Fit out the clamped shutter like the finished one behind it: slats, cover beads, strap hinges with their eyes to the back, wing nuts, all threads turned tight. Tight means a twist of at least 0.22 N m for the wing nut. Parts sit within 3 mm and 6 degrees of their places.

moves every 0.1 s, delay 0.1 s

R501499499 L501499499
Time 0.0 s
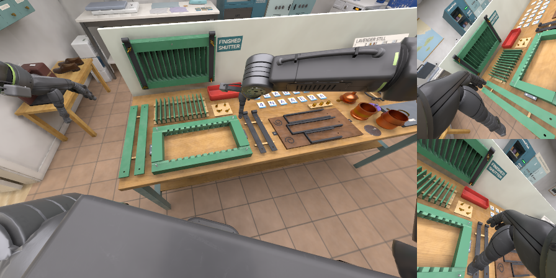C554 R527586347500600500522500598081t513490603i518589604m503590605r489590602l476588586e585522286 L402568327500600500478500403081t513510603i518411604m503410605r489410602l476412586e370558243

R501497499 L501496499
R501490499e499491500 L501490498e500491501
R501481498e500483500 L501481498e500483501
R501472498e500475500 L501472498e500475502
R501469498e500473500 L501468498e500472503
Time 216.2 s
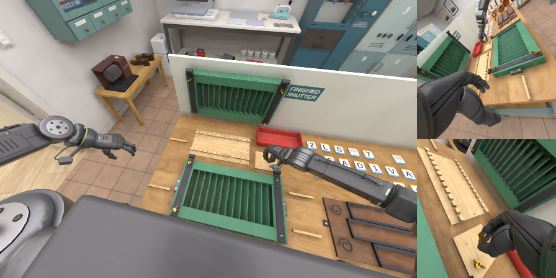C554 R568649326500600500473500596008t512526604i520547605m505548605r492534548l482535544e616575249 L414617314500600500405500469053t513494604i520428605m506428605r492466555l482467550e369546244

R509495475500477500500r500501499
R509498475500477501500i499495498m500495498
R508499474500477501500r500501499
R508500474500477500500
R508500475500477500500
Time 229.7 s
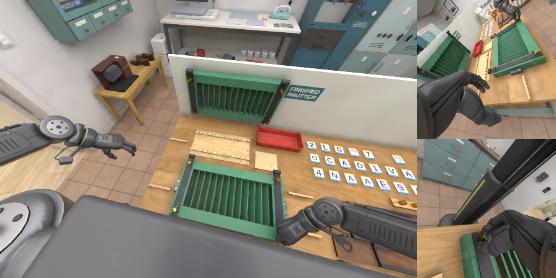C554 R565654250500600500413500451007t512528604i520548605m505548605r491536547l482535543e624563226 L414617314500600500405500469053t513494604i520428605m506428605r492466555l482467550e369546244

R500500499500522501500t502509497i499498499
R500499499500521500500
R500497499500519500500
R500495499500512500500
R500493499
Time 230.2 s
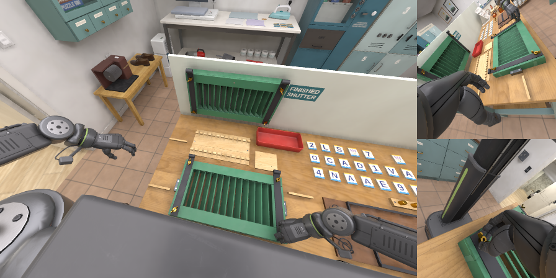C554 R565654250500600500402500479008t511528604i520548605m505548605r491536547l482535543e624560219 L414617314500600500405500469053t513494604i520428605m506428605r492466555l482467550e369546245

Rt504509497m500494497
hold
Rt501502500i500498500m500497499l500500501
Rt501503499m500496498r500500501
Rt501504499i500498499
Rt501502499i500499499m500497498
Rt500498500i500502500m500500499r500500501l501500501
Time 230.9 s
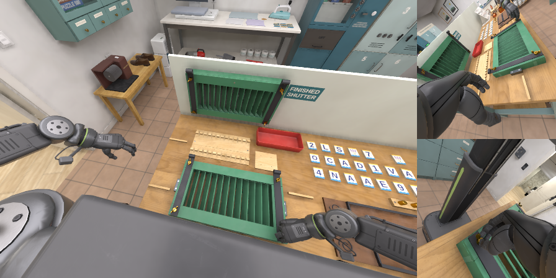C554 R565652250500600500402500482001t513533603i520546604m506547605r491536548l481535543e625559217 L414617314500600500405500469053t513494604i520428605m506428605r492466555l482467550e369546244

Rt500492501i501508501m500507500r500499504l501499502
Rt500487502i500512501m500511501r500498506l500499504
Rm500511501l500499503
Rr500499504
Rl500500501
Ri500501500r500500502l500500501
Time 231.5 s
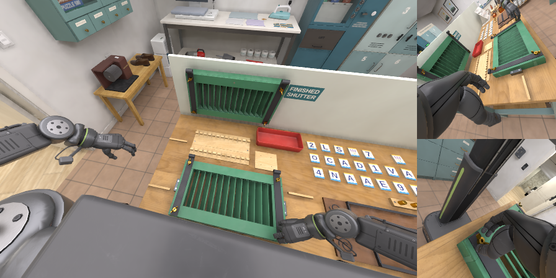C554 R565652250500600500402500482025t513521604i520558605m506558605r491534554l482534547e624559217 L414617314500600500405500469053t513494604i520428605m506428605r492466555l482467550e369546245

R500498499
R500493499l500500501
R500486499
R500482499l501499502
R500481499
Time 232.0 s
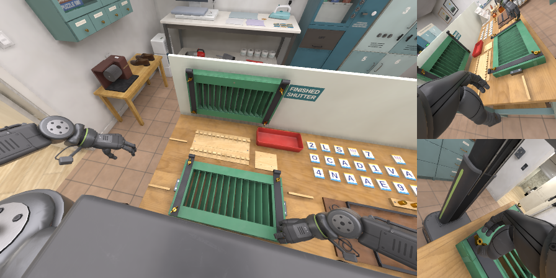C554 R565649250500600500402500482027t513520605i520559605m506559605r491534556l481534549e624558216 L414617314500600500405500469053t513494604i520428605m506428605r492466555l482467550e369546245

R500487499
hold
hold
hold
Lt500499500
Lt514492501i500492499m500496501r500500501
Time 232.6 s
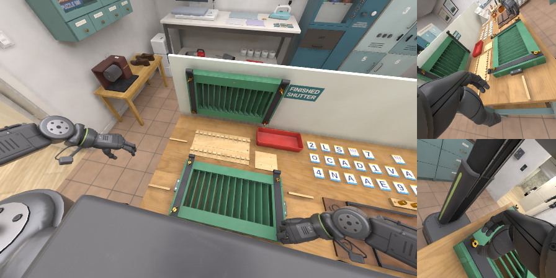C554 R565645250500600500402500482027t513520605i520559605m506559605r491534556l482533550e624555213 L414617314500600500405500469053t513494604i520428605m506428605r492466555l482467550e369546245

Lt535475495i501481496m499484501r499500514l500502504
Lt546455482i502464487m499464495r496478541l497494524
Lt534440467i502463480m498456487r494435540l489465537
Lt501438460i501473483m499464484r494417516l482438524
Lt487458472r497433491l484439503
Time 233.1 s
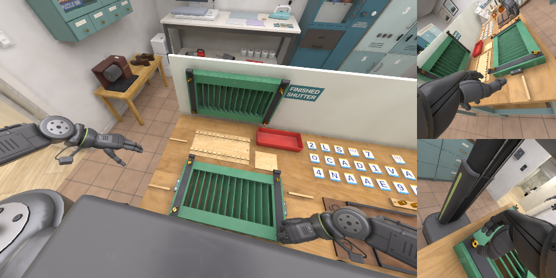C554 R565645250500600500402500482027t513520605i520559605m506559605r491534556l482533550e624555213 L414617314500600500405500469043t564445583i522390592m504388599r487431602l475454582e369546245

Lt487480487i500494495m499491492l493465491
Lt495498500i497507506m499501501l498487491
Lt498512508i492531520m499531515r500515509l500502501
Lt490524511i492559523m500573505r503559511l506531509
Lt480534506i496567513m502581475r505581483l515560494
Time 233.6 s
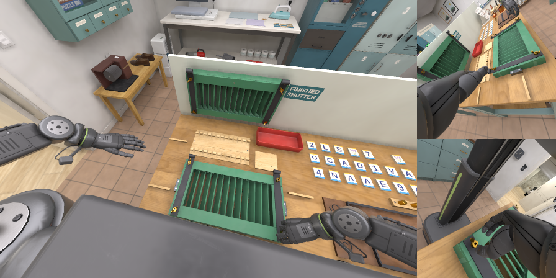C554 R565645250500600500402500482027t513520605i520559605m506559605r491534556l482533550e624555213 L414617314500600500405500469013t548420570i517398598m503392601r486390592l465405579e369546245

Lt473537496i499551502m502556458r505565462l515557473
Lt479528494r503530459l516532464
Lt488515495
Li500502499m500501496l501501491
Ri500501500 Lt499502499i500503499r500500497l500500497
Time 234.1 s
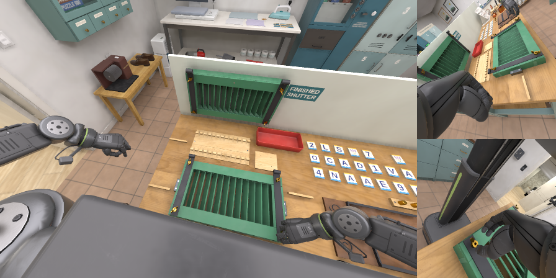C554 R565645250500600500402500482027t513520605i520559605m506559605r491534556l482533550e624555213 L414617314500600500405500469000t520461568i514458605m505463563r492467558l481468552e369546245

Rt513505500i501509501m500504501r500500501 Lt499501499
Rt533520494i502528497m500522503r500498512l500499505 Lt499501500i500501500
Rt543537481i502548487m499542499r498520539l497506524
Rt532550468i501547481m498560483r494563541l490535537 Lt499500500
Rt505553461i501534480m498548478r494588513l483565520 Lt499500500
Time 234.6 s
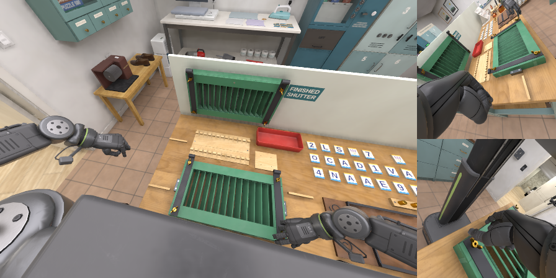C554 R565645250500600500402500482037t551542596i522595600m505589608r491537582l484534564e624555213 L414617314500600500405500469000t519463568i514460605m505463563r491466556l481468551e369546245

Rt489537472l483561502
Rt489517488i500504496m499506495r499527488l495540486
Rt494502501i497491508m499493506r500504497l500511493
Rt498489508i492466521m499461518r501479512l502498501
Rt492477511i493441522m500425502r503443509l505467512
